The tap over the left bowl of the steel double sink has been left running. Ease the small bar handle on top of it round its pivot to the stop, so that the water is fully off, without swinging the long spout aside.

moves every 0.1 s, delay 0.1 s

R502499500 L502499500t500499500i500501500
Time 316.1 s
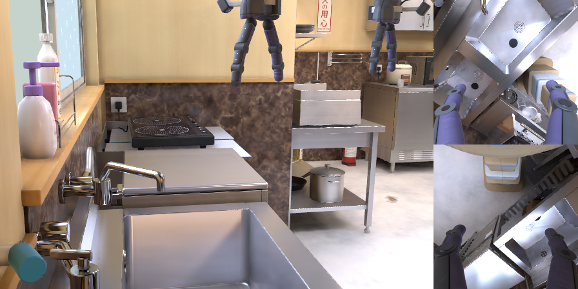C512 R594508526500600500444500417126t500426646i500574647e648443549 L520510463500600500556500583126t500575646i500426647e578441461

L497502495500499502500t500488500i500512500
L490507487500498504500i500512500
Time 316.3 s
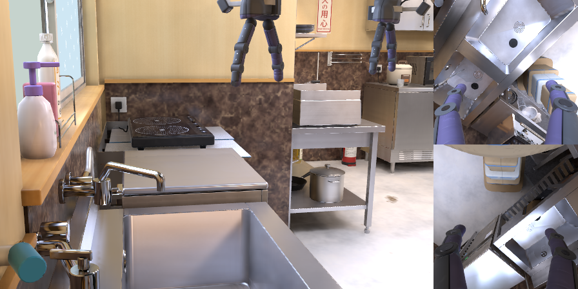C512 R594508526500600500444500417126t500426646i500574647e648443549 L519511462499600500556500583124t500571647i500430647e578441462

L482512478499496507500t500490500i500511500
L474517471499495509500t500493500i500511500
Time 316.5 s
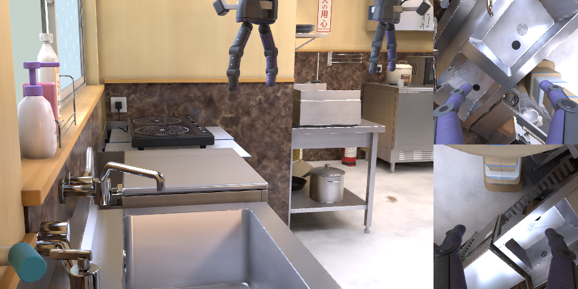C512 R594508526500600500444500417126t500426646i500574647e648443549 L515514457495600500553503585107t500562646i500439647e576443463

L470520467499494511500t500494500i500511500
L469521465499494511500t500495500i500511500
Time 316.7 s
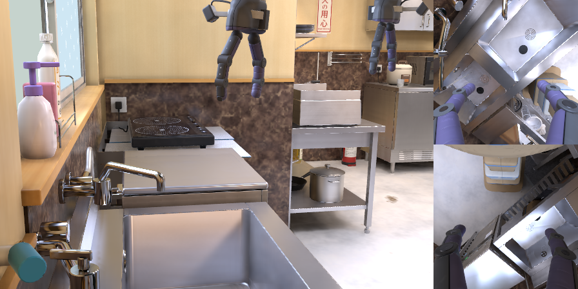C512 R594508526500600500444500417126t500426646i500574647e648443549 L508518450488599499549507587096t500558647i500446647e573446464

L469521465499493512500t500494500i500511500
L469521466499493512500t500493500i500511500
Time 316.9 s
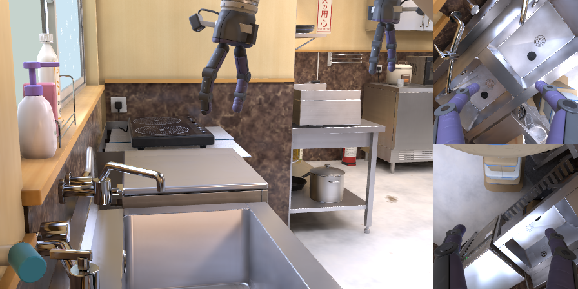C512 R594508526500600500444500417126t500426646i500574647e648443549 L500523443481598498544511589087t500555647i500452647e568449463

R503499501 L469522464499493512500t500492500i500511500e479516491
L469521465498494512500t500492500i500505500e479516487
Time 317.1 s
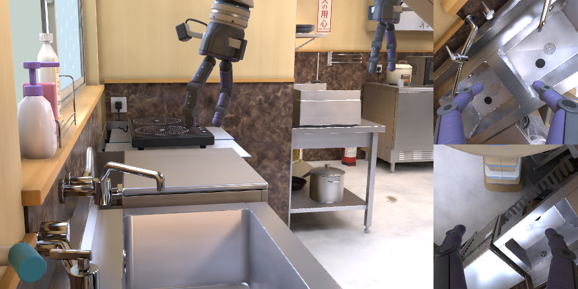C512 R594508526500600500444500417126t500426646i500574647e648443549 L493528435473596496538515591075t500550646i500459647e564452461

L469521465498494512500t500492500i500505500
L468521465499494512500t500492500
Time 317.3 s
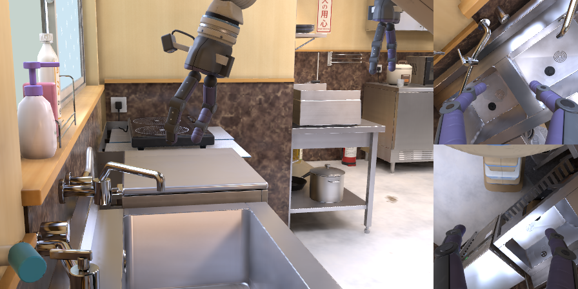C512 R594508526500600500444500417126t500426646i500574647e648443549 L486533427466594493533519592067t500544647i500461647e559456458

L468521466499493512500t500493500
L469521466499493512500t500499499i500507499
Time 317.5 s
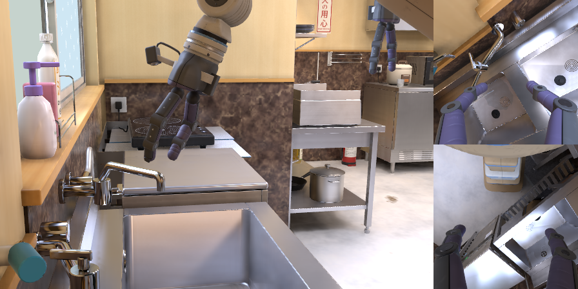C512 R594508526500600500444500417126t500426646i500574647e648443549 L478538420459591491527521594060t500540647i500463647e555461454

L470521466499494512500t500491498i500519496
L469521466499494512500t500495499i500506499
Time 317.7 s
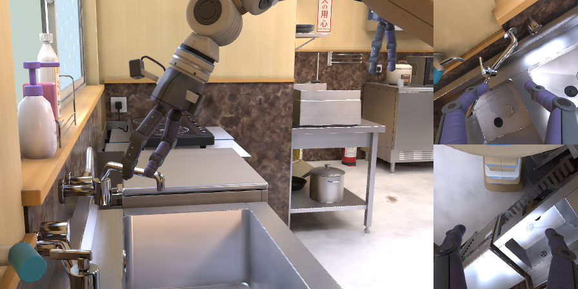C512 R594508526500600500444500417126t500426646i500574647e648443549 L472543412453587489521524595051t500538646i500470646e551466450

L473518471499494511500t500499501i500494501
L481513478500496509500t500503501e490519482
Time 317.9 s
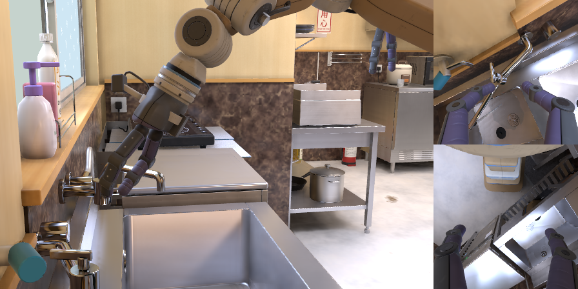C512 R594508526500600500444500417126t500426646i500574647e648443549 L465547405447584486515526595047t500534646i500471646e547471446

L489507487500497506500e494512487
L496501495
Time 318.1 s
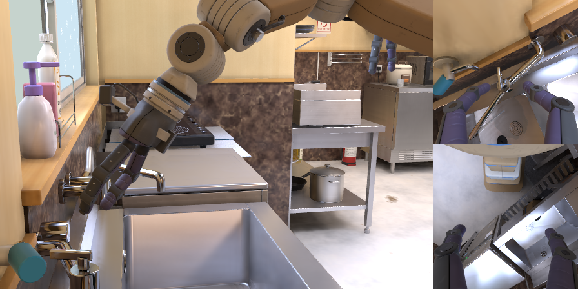C512 R594508526500600500444500417126t500426646i500574647e648443549 L462549402444581485512526596055t500536646i500465647e546473443

hold
hold
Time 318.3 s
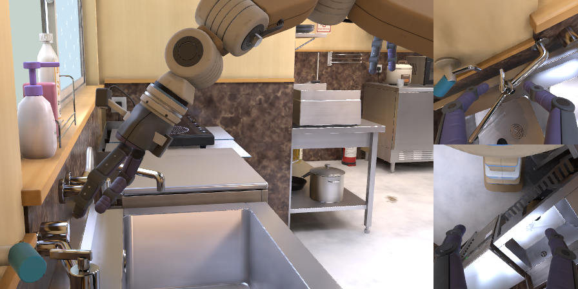C512 R594508526500600500444500417126t500426646i500574647e648443549 L461549402443581484511526596056t500537646i500465647e546474442

hold
hold
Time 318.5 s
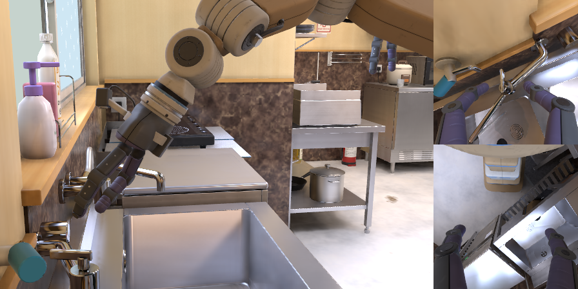C512 R594508526500600500444500417126t500426646i500574647e648443549 L461549402443581484511526596056t500537646i500464647e546474443

hold
L503497501
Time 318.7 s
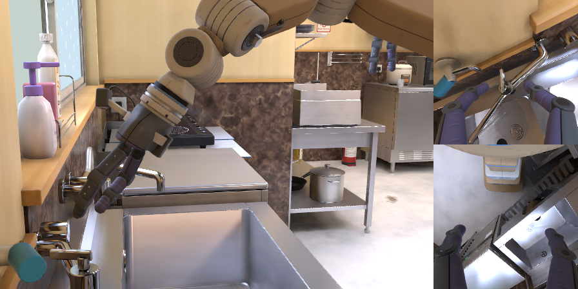C512 R594508526500600500444500417126t500426646i500574647e648443549 L461549402443581484511526596056t500537646i500464647e546474443

L504496501
L503497501
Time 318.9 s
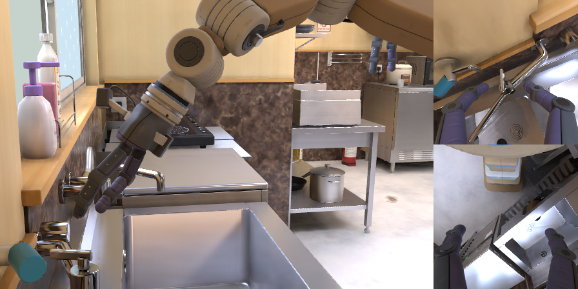C512 R594508526500600500444500417126t500426646i500574647e648443549 L462549402443581484511526596056t500537646i500464647e546473443

hold
hold
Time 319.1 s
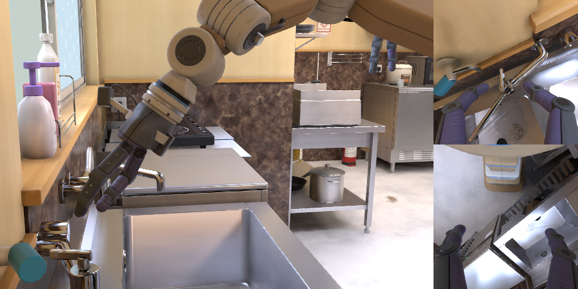C512 R594508526500600500444500417126t500426646i500574647e648443549 L462549402443581484511526596056t500537646i500464647e546473443

L495505498t500495500i500505500
L488512495
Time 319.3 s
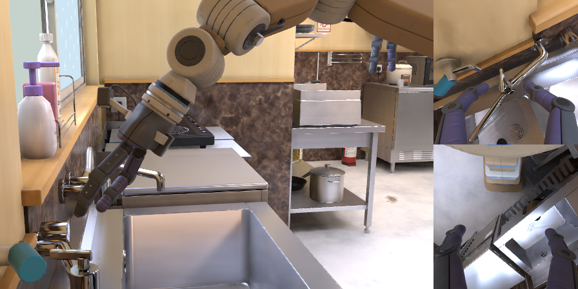C512 R594508526500600500444500417126t500426646i500574647e648443549 L461550402443581484511526596054t500536646i500465647e545475442

L485518493499501500500t500495500i500505500
L486521494t500499500i500502500
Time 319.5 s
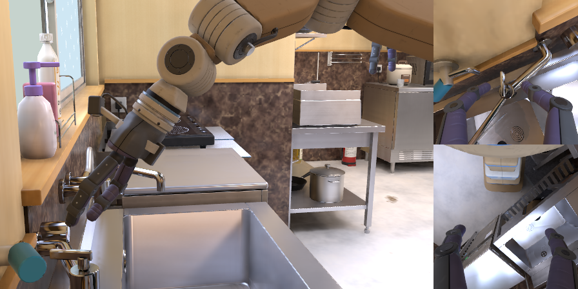C512 R594508526500600500444500417126t500426646i500574647e648443549 L457554400444581484512527596047t500532646i500469647e544480438

L489520495t500492498i500511497
L492518497t500497500i500503500
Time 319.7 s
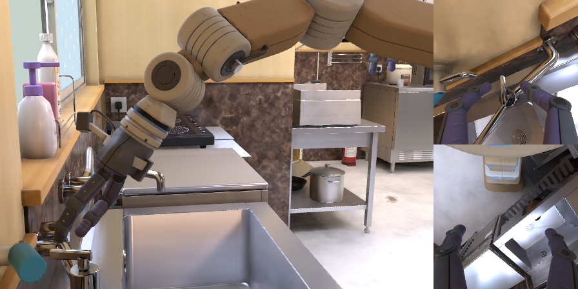C512 R594508526500600500444500417126t500426646i500574647e648443549 L454559399444581484512527595042t500530646i500472646e542485435

L496515499t500493499i500510498
L499509500t500502501i500497501
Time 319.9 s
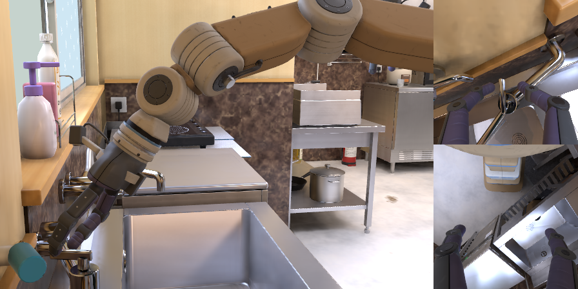C512 R594508526500600500444500417126t500426646i500574647e648443549 L452563399444581484512527595035t500527646i500475646e542490433

L502503504500503499500
L504499508501506498500
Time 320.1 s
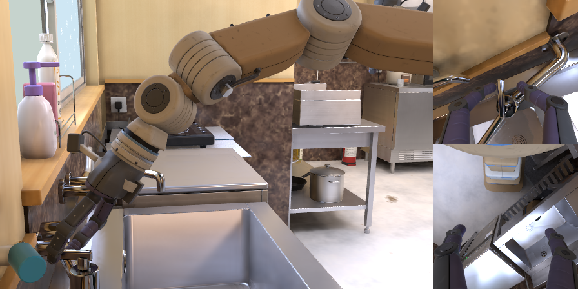C512 R594508526500600500444500417126t500426646i500574647e648443549 L452565399444581485514527595037t500528646i500474646e542491432

L504497511501507497500t500501500
L504497513502508496500
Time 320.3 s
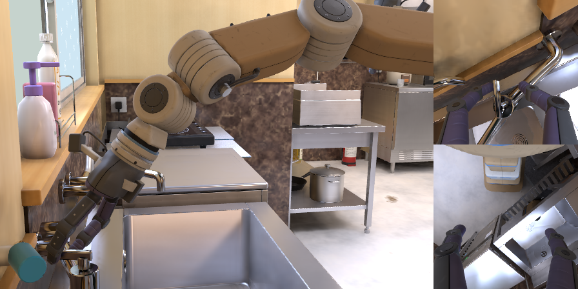C512 R594508526500600500444500417126t500426646i500574647e648443549 L453565401445583488519526595042t500529646i500471647e542491431

L505497515502510495500
L507496516502510496500i500506499
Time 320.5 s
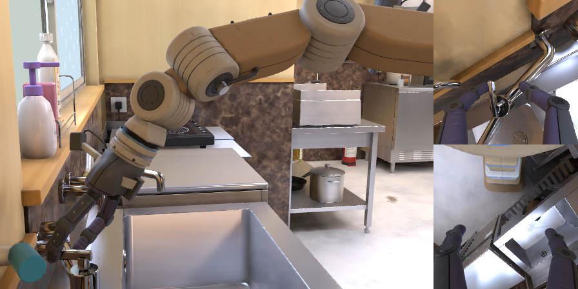C512 R594508526500600500444500417126t500426646i500574647e648443549 L453565403448585493526524594049t500529646i500463647e542492428

L509496518503511496500i500511499
L511496518503511496500i500516498
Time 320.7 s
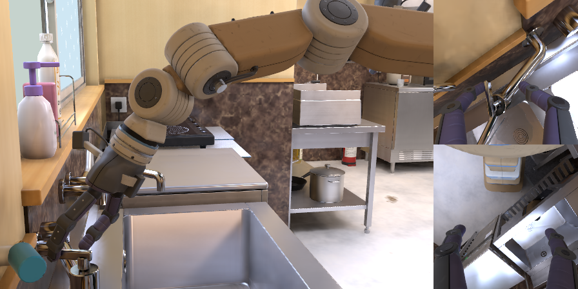C512 R594508526500600500444500417126t500426646i500574647e648443549 L454564406450586497533522592053t500529646i500459648e542492427

L514496515503510497500i500519497
L516496513503510497500i500522497
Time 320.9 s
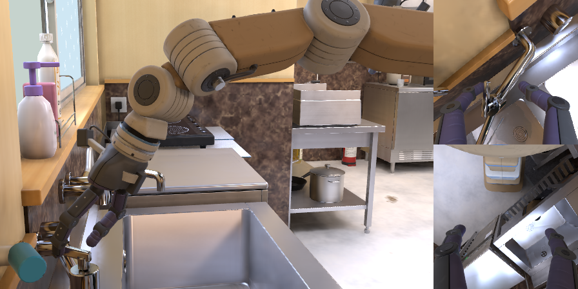C512 R594508526500600500444500417126t500426646i500574647e648443550 L456564408452588502540519590053t500529646i500459648e542491426

L517497510502509497500i500524496
L517497506502508498500i500526495
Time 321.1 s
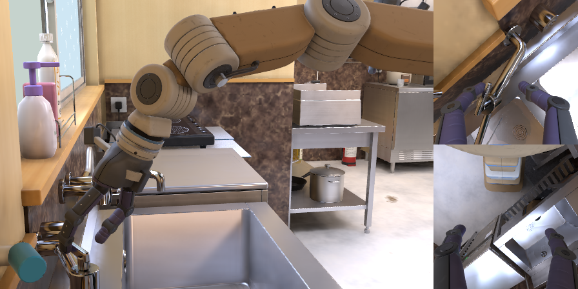C512 R594508526500600500444500417126t500426646i500574647e648443550 L458564410454588507546518587051t500529646i500462648e543490426

L516497504502506498500i500526494
L514497503502505498500i500525494
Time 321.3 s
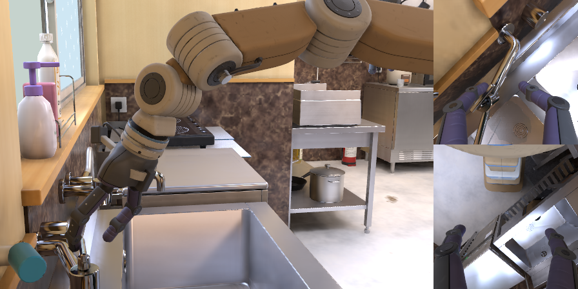C512 R594508526500600500444500417126t500426646i500574647e648443550 L461564410455589510550516585046t500529646i500466648e543489425

Li500524493
Li500526493
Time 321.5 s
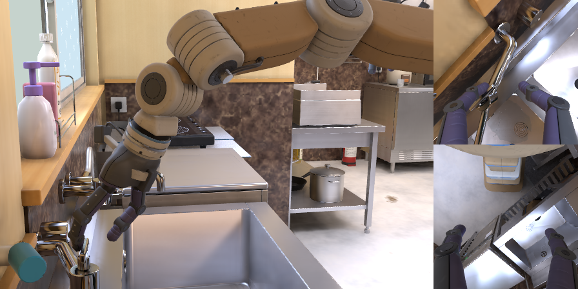C512 R594508526500600500444500417126t500426646i500574647e648443550 L461564410456589512553515584047t500529646i500465648e543489424

Li500527492
L509498503i500529491
